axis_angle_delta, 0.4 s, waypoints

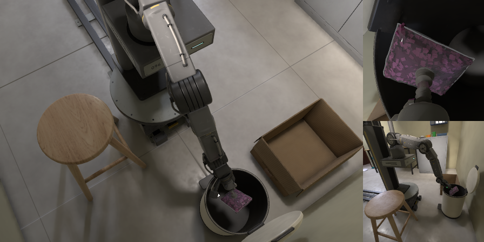R 656 1 338, 74 5 -67, -44 -72 -54, 0. Camera 680 -253 1472, -33 20 -92, 52 86 0

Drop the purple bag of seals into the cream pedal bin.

position: -1.2 -0.2 4.3; rotation: 0.20 -0.85 -0.49 0.1; gripper: 4.0
